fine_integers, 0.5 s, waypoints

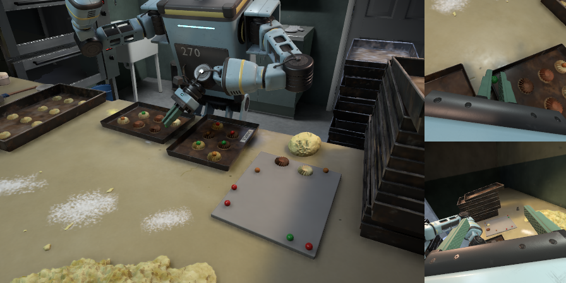R 470 -76 513, 27 96 -7, 96 -27 6, 110. L 494 69 81, 61 -43 -66, -59 -81 -1, 14. Base. Camera 1246 623 546, -77 -39 -51, -44 90 -1
47009,-7602,51269,-14489,-11625,-14115,11000,49350,6856,8124,25282,-8373,11428,1445,0,0,0

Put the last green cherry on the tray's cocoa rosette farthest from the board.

47008,-7630,51283,-14486,-11624,-14118,11000,46040,-5466,7326,23631,-10912,10673,1330,4,-1,0
